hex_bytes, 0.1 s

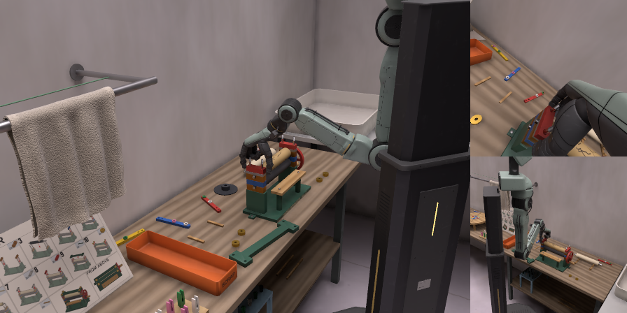R 57 667 1479, 0 100 0, -85 0 53, 57, tips 19 5 149, 19 108 150, 8 53 90, -14 49 80. Base. Camera 866, -1 39 92, 100 3 0

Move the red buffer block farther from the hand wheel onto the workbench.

8008008008008008008C18008288008007D8800800800800800800800800800800
